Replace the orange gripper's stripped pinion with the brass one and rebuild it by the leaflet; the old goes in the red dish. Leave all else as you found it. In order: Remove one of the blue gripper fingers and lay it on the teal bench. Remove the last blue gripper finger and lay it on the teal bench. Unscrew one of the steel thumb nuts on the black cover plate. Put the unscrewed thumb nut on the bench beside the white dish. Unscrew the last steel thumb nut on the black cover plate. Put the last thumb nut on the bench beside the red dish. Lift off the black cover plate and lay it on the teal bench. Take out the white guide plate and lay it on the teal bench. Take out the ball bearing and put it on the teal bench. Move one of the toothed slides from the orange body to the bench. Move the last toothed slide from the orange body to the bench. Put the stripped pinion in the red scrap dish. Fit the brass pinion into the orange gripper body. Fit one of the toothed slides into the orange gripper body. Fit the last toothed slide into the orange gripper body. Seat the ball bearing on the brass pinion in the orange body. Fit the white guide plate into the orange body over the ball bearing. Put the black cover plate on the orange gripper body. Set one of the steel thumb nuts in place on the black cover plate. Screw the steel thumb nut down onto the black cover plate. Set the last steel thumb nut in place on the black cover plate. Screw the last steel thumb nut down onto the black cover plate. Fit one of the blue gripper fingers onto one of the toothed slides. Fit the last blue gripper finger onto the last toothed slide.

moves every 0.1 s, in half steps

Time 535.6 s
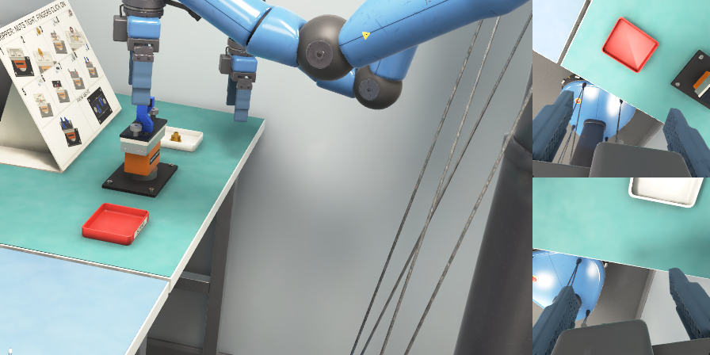C523 R499643668500600500481500598094e566609633 L457606569500600500481500598094e530572545

hold
R502500494
R503500485500500503500
R506498475
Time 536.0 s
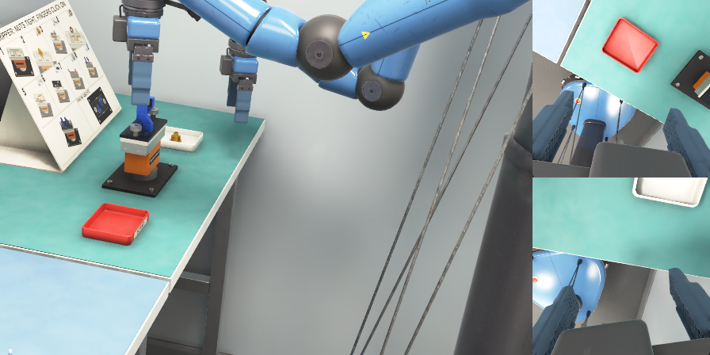C523 R499643667499600500481500598094e567609632 L457606569500600500481500598094e530572545

R507498461500500503500
R509500460
R506500470
R504500483500500500500
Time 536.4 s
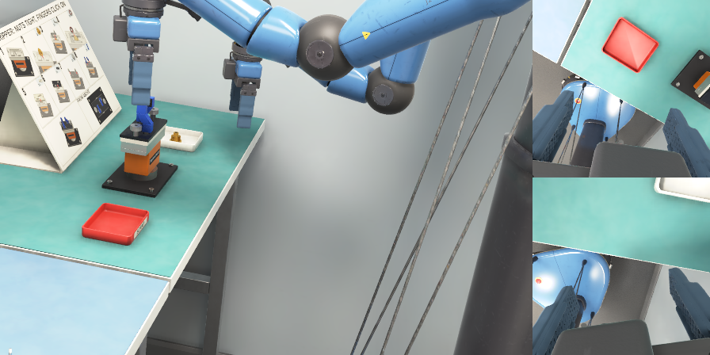C523 R500643659498600501481499598094e572609630 L457606569500600500481500598094e530572545

hold
hold
hold
B502497495
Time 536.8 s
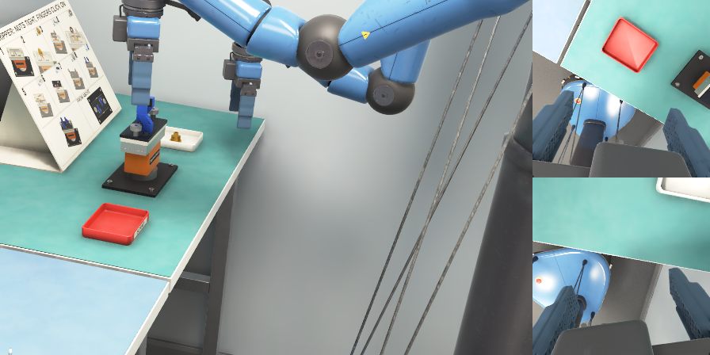C523 R501643659498600501481499598094e572609629 L457606570500600500481500598094e530572545

B506491482
R499500502 B510482466
R495504507 B515474452
B518468442
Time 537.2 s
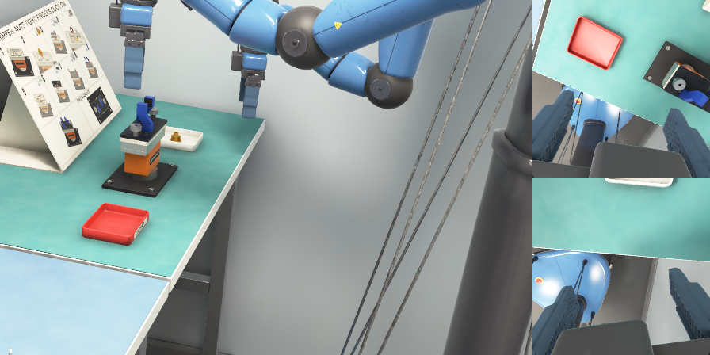C523 R504643678498600501492498600094e572609639 L451606594500600501492499600094e521572559

B519465435
B519465434
L506496499 B518468439
B515473448
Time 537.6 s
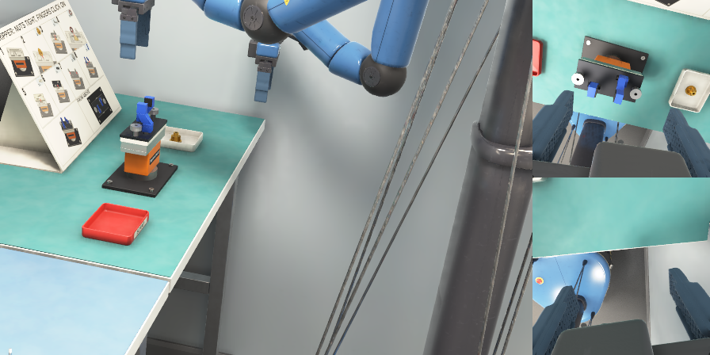C523 R514644711499600501512500599094e574609659 L446606640500600500512500599094e509572590

B512480461
B507488476
hold
hold
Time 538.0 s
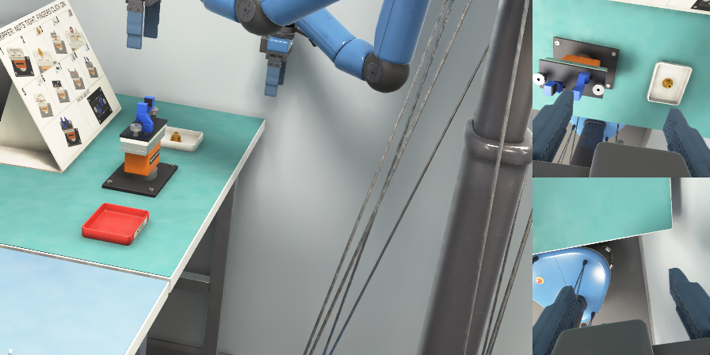C523 R520644720498600501518500598094e576609667 L447606653500600499518501598094e506572603

hold
hold
hold
hold
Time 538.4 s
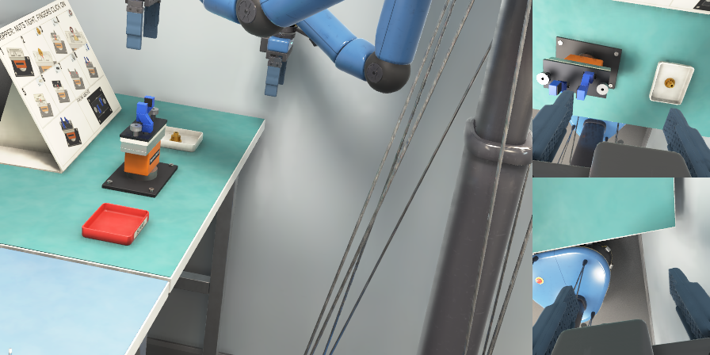C523 R520643719498600501518499598094e576609666 L447606652500600500518500598094e506572603

hold
hold
hold
R492494487500504503460 L502502487508494503460
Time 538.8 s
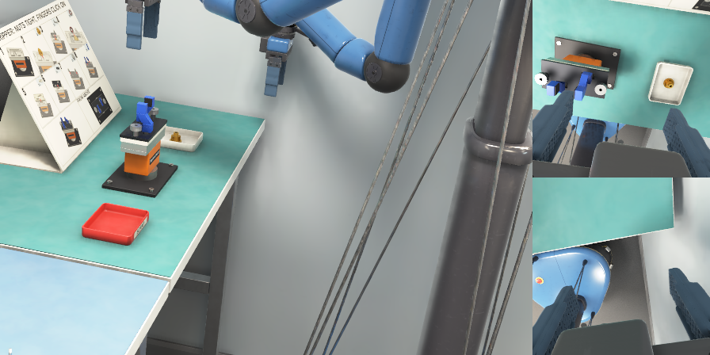C523 R519643719498600501518499598094e576609667 L447606652500600501517499599094e506572603

R480490476498510506460 L502508477517484507460
R461486458493520510460 L503516458524464497460
R444480441488530514460 L503522439530446485500
R431474428481538516460 L502526431536432474500
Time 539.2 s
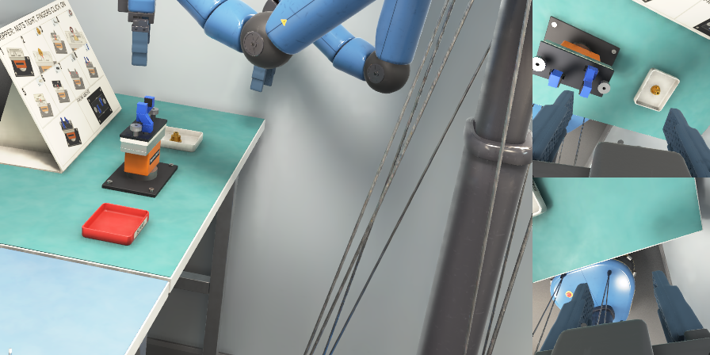C523 R510640709490599496535508593055e576609666 L448610641501598521484480597094e509583592

R427472420475544514472 L504524432537426465500
R427472420466548510500 L504522435537424460500
R427472422459548506500 L505522437540426457500
R429474424457548499500 L505522437539430451460
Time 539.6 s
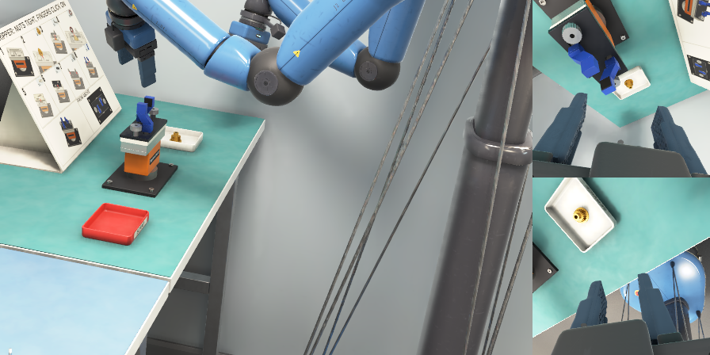C523 R493634691479595476564531570034e571609668 L449615627509585552428470562061e513593574

R430474422452548491500 L506522436537434447466
R430474422448546483500 L504526435532442447500
R432472423448544476500 L503528439528454449500
R432474426451542466500 L504524456519470462500
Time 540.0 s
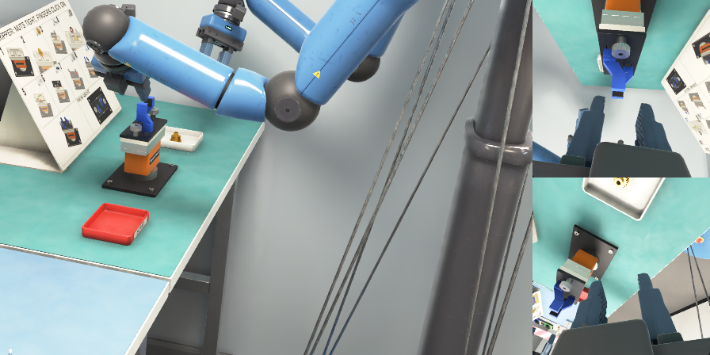C523 R479628674481585450588537529034e560607671 L450621613513565575403494522034e520599561

R434476427451540458500 L504520476512482476500
R434476427454538458500 L503512492
R434478427459534461500 L501504498501498498500
R437482427466530469500
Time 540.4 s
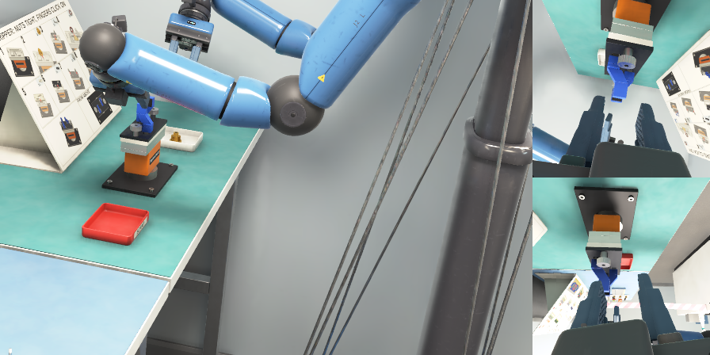C523 R464624657489570429599512495034e546602674 L450623611513561578401500516034e522600559

R444486429473526476500
R462494446481518485500
R478500465490510493500
R491502484494504498500
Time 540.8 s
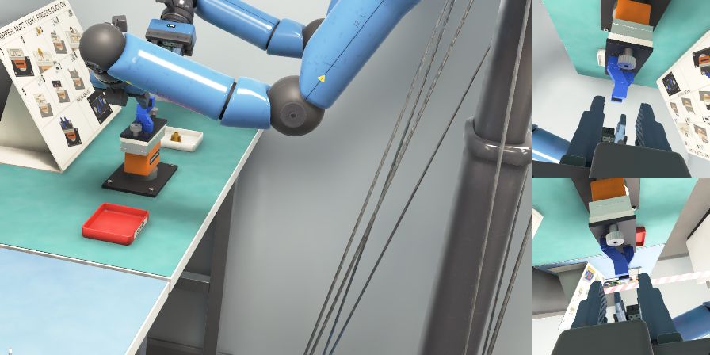C523 R457623647487562423599500484034e541599672 L450623611513561578401500517034e522600559

hold
R500500503
hold
R500502497
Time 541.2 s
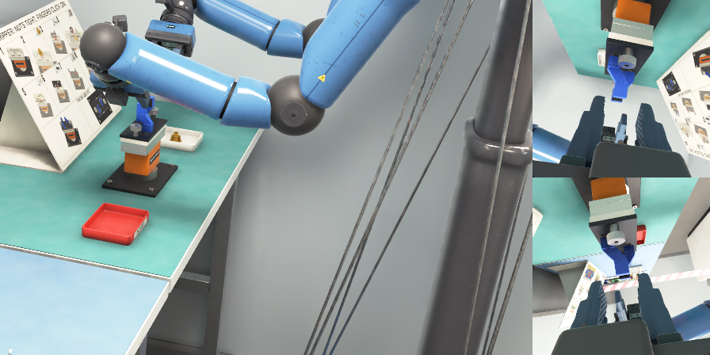C523 R457623647487561422599500483034e541599672 L451623611513562578401500517034e522600559

R498512482
R496524468500502500500
R495526465
R496522468502502501500
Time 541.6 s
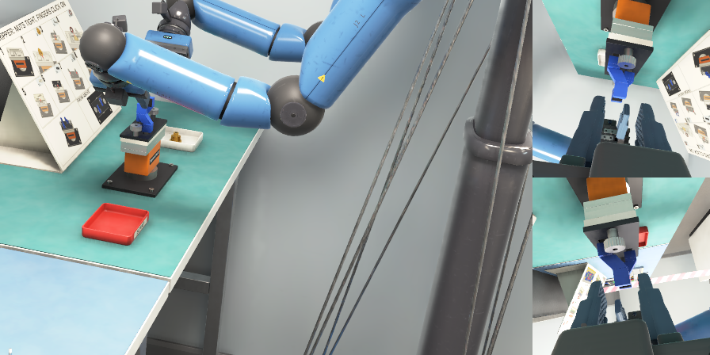C523 R456627641486561422598500483034e542600670 L450623611513562578401500517034e522600559

R497520473
R496518478
R497514483
R498508489
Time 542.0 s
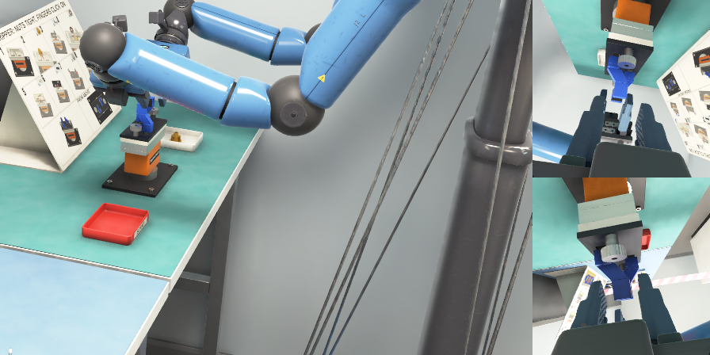C523 R455631636486562423598500482034e542601668 L450623611513562578401500517034e522600559

R499504494
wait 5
R502498501
hold
hold
hold
R500500500500500500466
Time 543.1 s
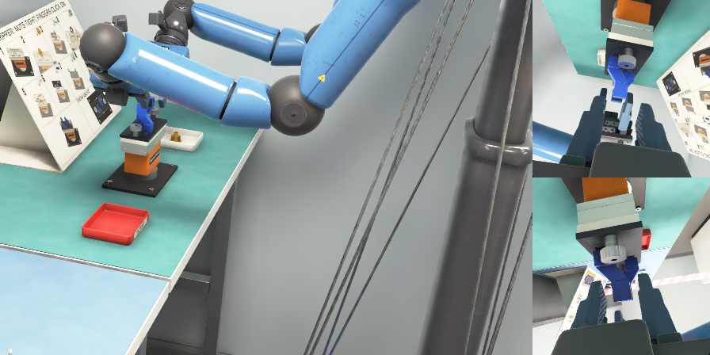C523 R455632636486562423598500482034e542601668 L450623611513562578401500517034e522600559

hold
hold
hold
hold
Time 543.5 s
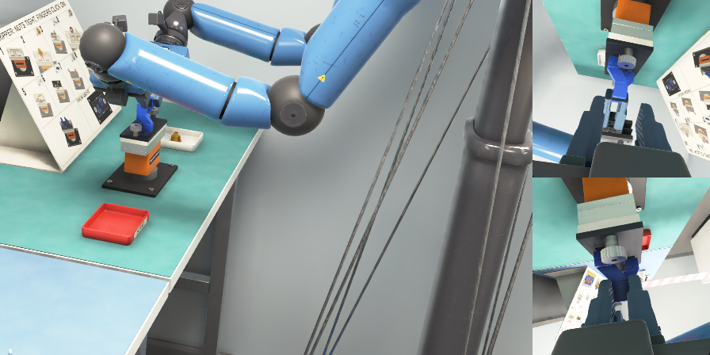C523 R455632636486562423598500482017e542601668 L450623611513562578401500517034e522600559

hold
R500496500
R500492500
R500482500
R500466500
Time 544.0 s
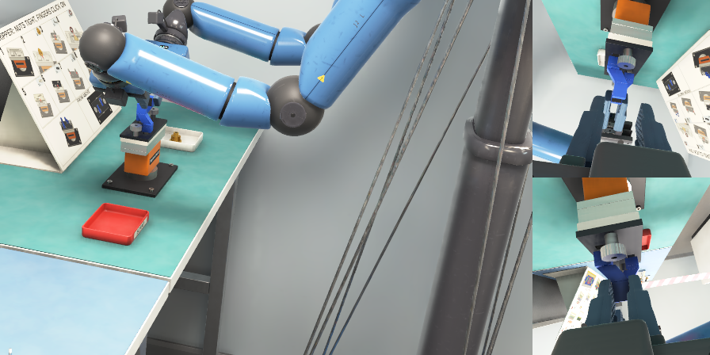C523 R454630635486562423598500482017e542601668 L450623611513561578401500517034e522600559

R504462512505488513500
R503468534513468538500
R503484551519452560500
R502502557524442570500
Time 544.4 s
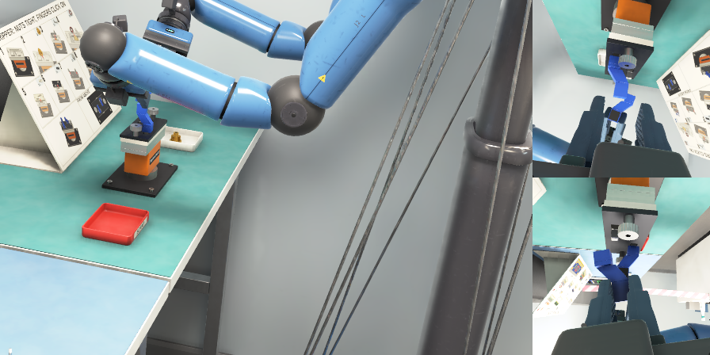C523 R455624642485565425596527504017e541600670 L451623611513561578401500517034e522600559

R503516556527436573500
R503524551527432573500
R504530544527430573500
R501534537530430572500
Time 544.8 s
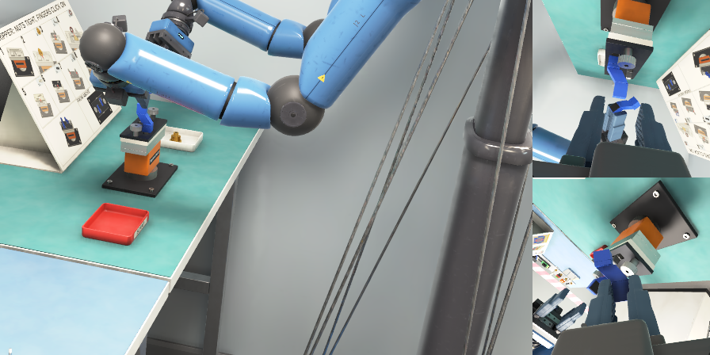C523 R455628652484569430561563548017e541600673 L450623611513562578401500517034e522600559

R500540532530428569500
R502544528530426569500
R502546526531426568500
R501550520530424565500
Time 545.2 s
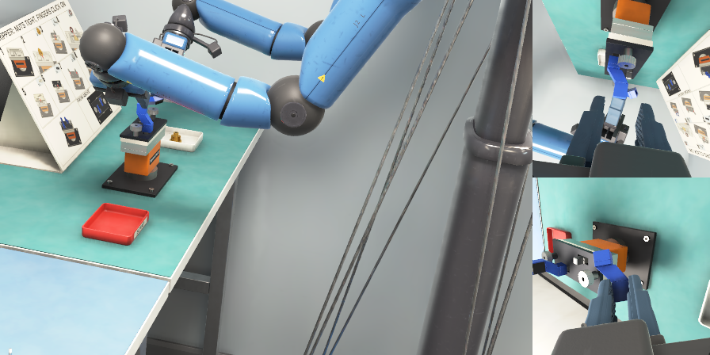C523 R456638660482576437479559578017e543600673 L450623611513562578401500517034e522600559

R500552517530422562500
R501556513531422561500
R500558510530426558500
R501560506527430553500
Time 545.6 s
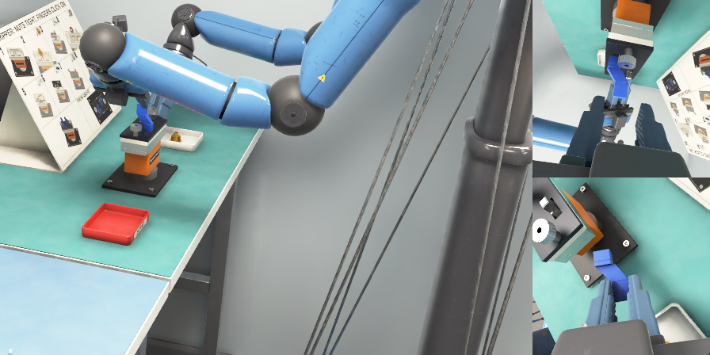C523 R455649663481580443424525560017e543601673 L450623611513562578401500517034e522600559

R502558504521448536500
R500552503510476517500
R502540501
R500528500
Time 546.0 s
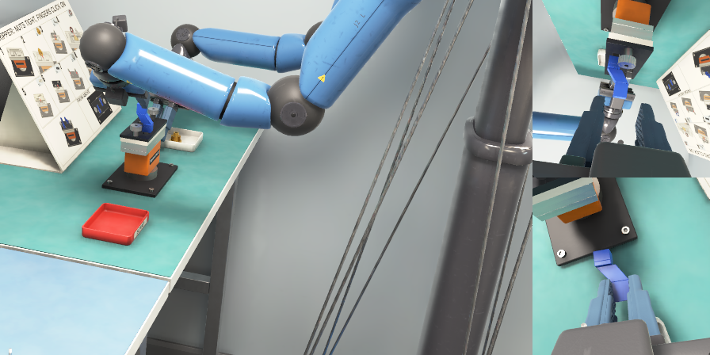C523 R456662664480582446406500534017e543600673 L450623611513562578401500517034e522600559

R500516500
R500506500
hold
hold
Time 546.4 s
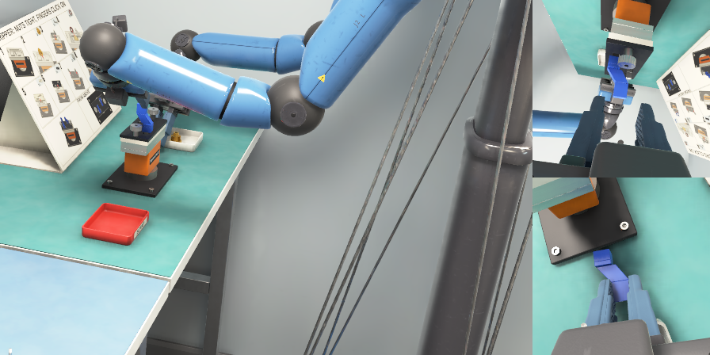C523 R456665664480582446406500535017e542600673 L450623611513562578401500517034e522600559

R500506500 L503512517
R500514500 L506524533500502500500
R500514500 L507526539
R500508500 L505524535500502500500
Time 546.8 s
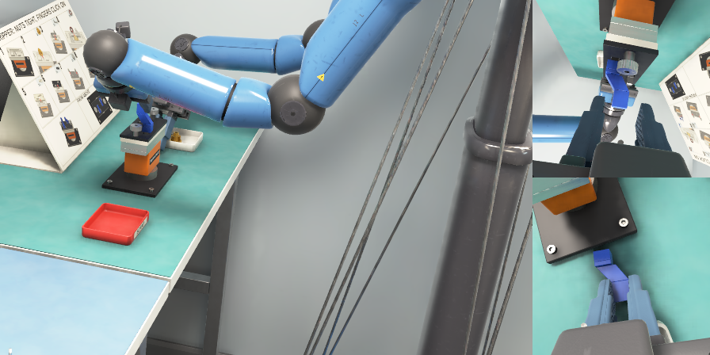C523 R455667663480582446406500535017e542600673 L451628618514561578402500518034e522600561

R502504501 L505520528
L506516523
L506514516
L504510512
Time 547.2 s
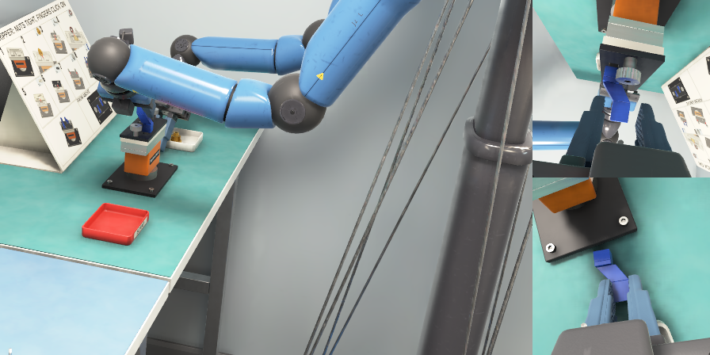C523 R456668664480582446406500535017e542600673 L452631622514561578402500518034e522600563

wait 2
L500500500
hold
R500500500500500500515 L500500500500500500466
hold
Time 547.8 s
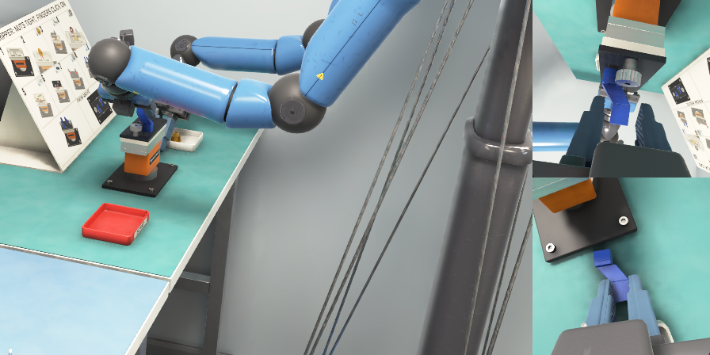C523 R456668664480582446406500535017e542600673 L452632623514561578402500518034e523600563

L500498500
hold
hold
hold
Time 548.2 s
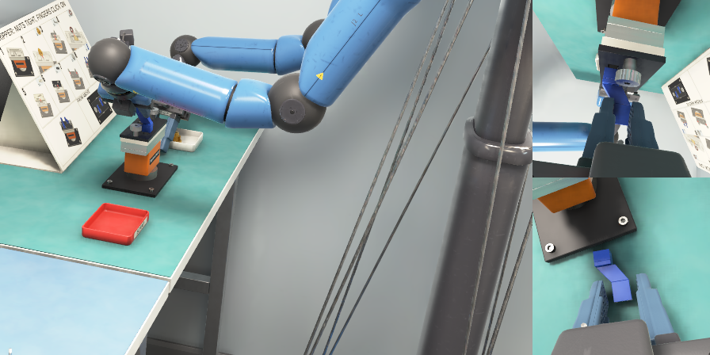C523 R455668664480582446406500535032e542600673 L452632623514562578402500518017e523600563

R501496498
R501480498 L501494498
R500464500500506497500 L501490498
R500456500499530480500 L500480500
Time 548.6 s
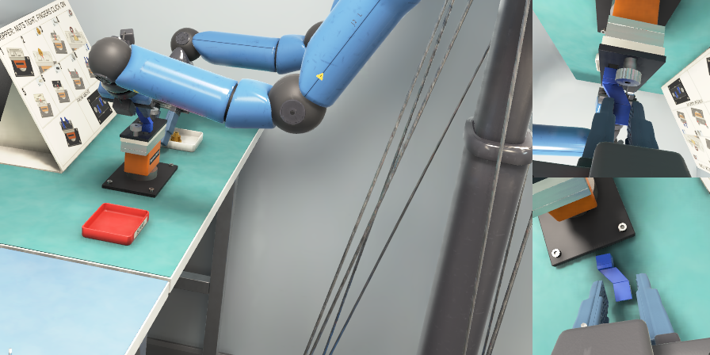C523 R455663664480583447408503540032e543601673 L452631623514562577402500518017e523600563

R504454498497558462500 L501464498500504503500
R503456495495576451500 L501452491502520526500
R502458494495586448500 L495440482505538549500
R499460492495590448500 L489456463504550564500
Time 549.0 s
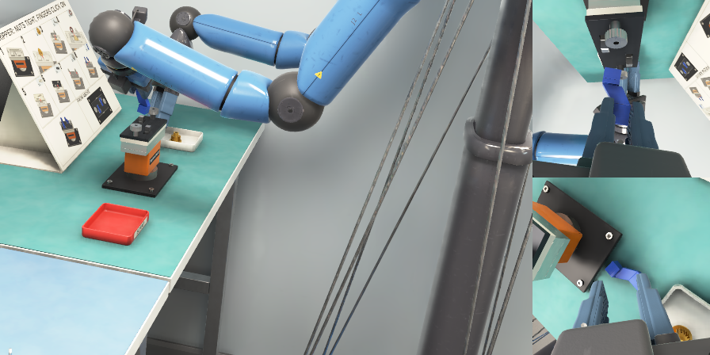C523 R456653663483588456453531582032e544601670 L452620620513564576411474537017e521600563

R501464488495592451500 L483486447501556572500
R501466488499594453500 L486518444502562574500
R502470487499596456500 L487540449502566574500
R500470486500596458500 L489552456501566576500
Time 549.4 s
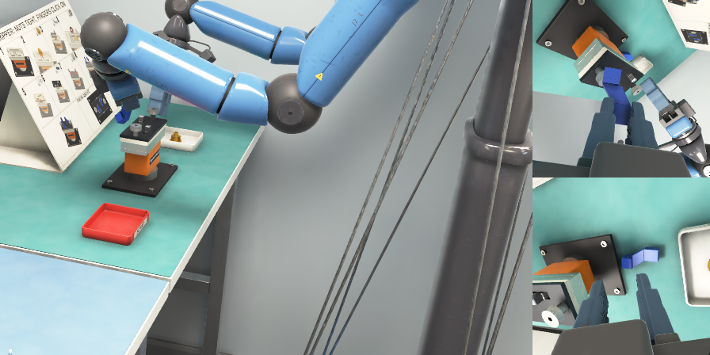C523 R456646660487593467531536588032e543601668 L448625609510570571464436568017e521600560

R500470486500598461500 L491556464501568576500
R501472484501600464500 L492558470497570574500
R500474483503600468500 L492560473497572574500
R499474480505600469500 L493562475497574571500
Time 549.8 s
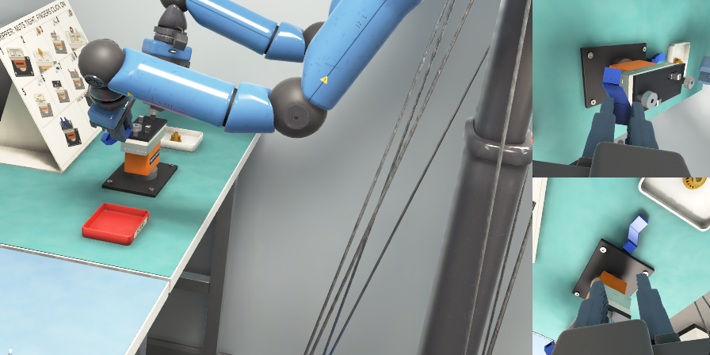C523 R456640657490597476585520549032e540600665 L447636603506574567531435569017e522601558

R500474478505600472500 L494564477495574570500
R502476477507602476500 L495568479495574570500
R501476474508604479500 L495572482495574567500
R501478471508602481500 L496572488494570561500
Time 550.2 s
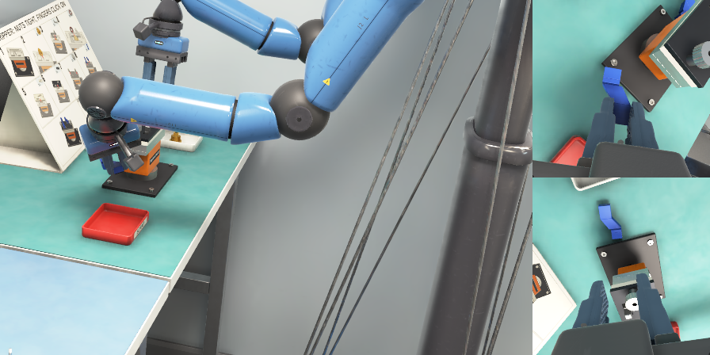C523 R456634651495599488594500465032e536598661 L445654598502579561592475529017e524601558

R500482468510602485500 L497570491492564553500
R498490464511598488500 L499556494494546537500
R500498466510588490500 L500536497497528522500
R500508476507566493500 L500516497499514512500
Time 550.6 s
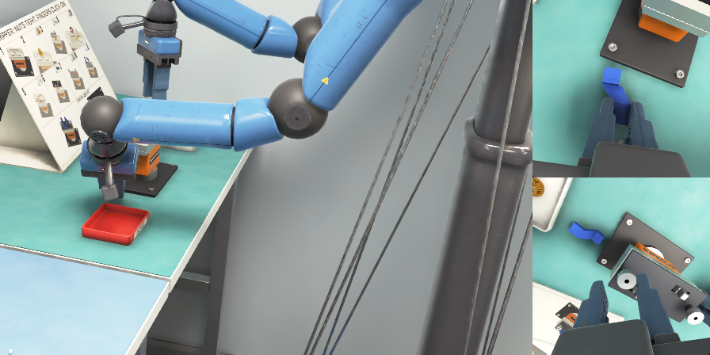C523 R456633644500600498549498413032e533596655 L445665597501582557600499500017e523601558

R501512488507542497500 L500504500499504504500
R502508497503520500500
L502498501
hold
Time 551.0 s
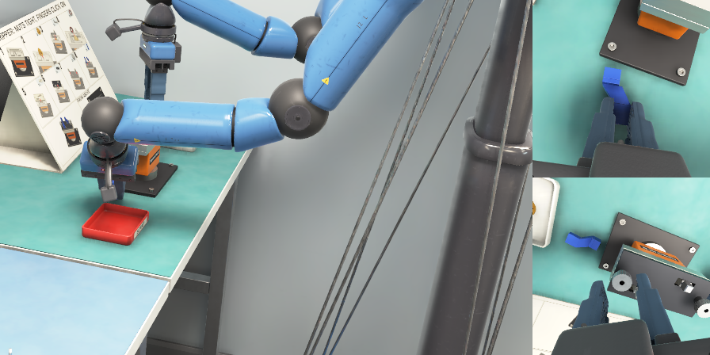C523 R456634643500600500537500407032e533595654 L445665597500582557600500499017e523601558

R500500500
R501502498 L500500500
R501510498 L500506500
R500518500 L500514500
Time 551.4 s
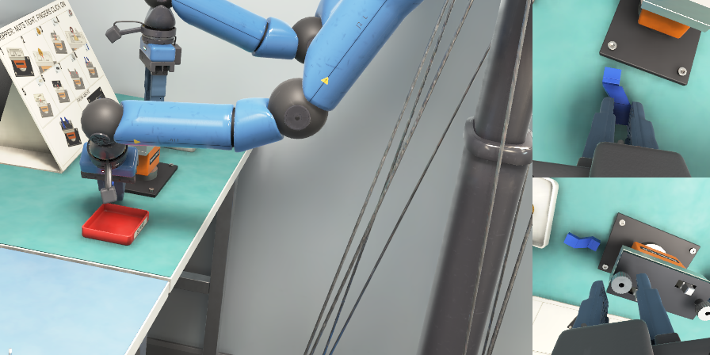C523 R456635643500600500537500407032e533596654 L445666597500582557600500499017e523601558

R500518500 L500514500
R500514500 L500510500
hold
hold
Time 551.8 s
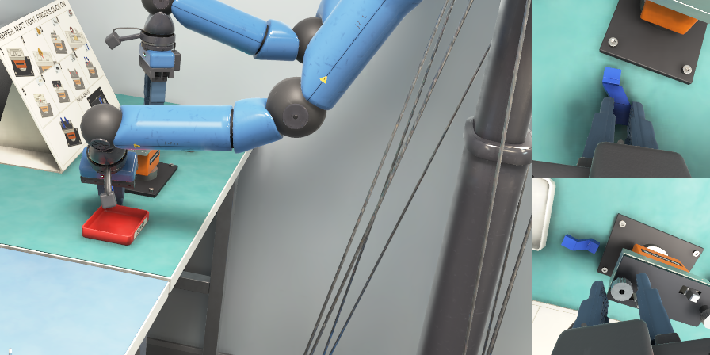C523 R456639643500600500537500407032e534596654 L445668597500582557600500499017e522600558

hold
R500500500500500500468 L503500500500500500515
hold
R500498500
hold
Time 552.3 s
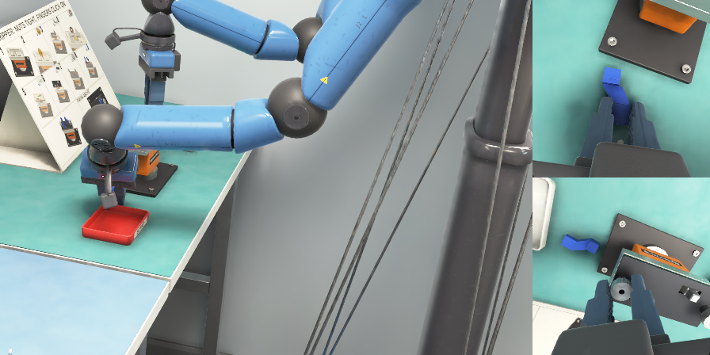C523 R456639643500600500537500407021e533596654 L445668597500582557600500499027e522601558

hold
L500498500
R500498500500474500500 L500494500
R500498500500426500500 L500488500
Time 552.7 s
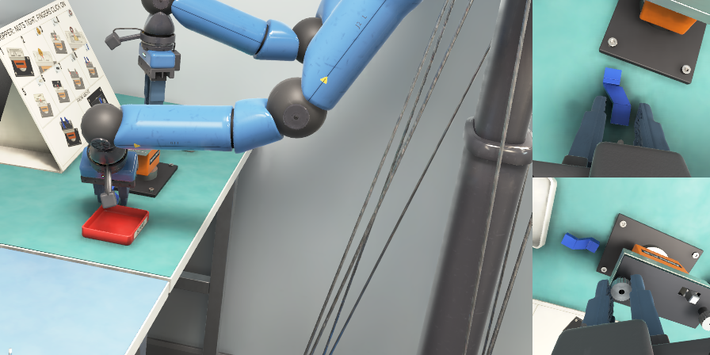C523 R456639643500600500544500410021e533596654 L445667597500582557600500499032e522601558

R500498500500394500500 L501482498499488492500
R500498500500384500500 L500474497494464477500
R500498500500382500500 L500470493489442463500
R500498500500384500500 L498466489488428455500
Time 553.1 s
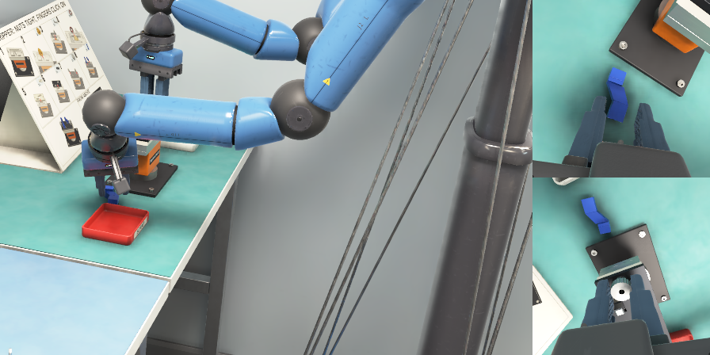C523 R456639643500600500597500474021e533596654 L445662596500585553596485525032e524601558

R500498500500384500500 L499466487489418453500
R500498500500382500500 L499470484489414453500
R500498500500382500500 L500472483488414455500
R500498500500384500500 L498474482486412456500
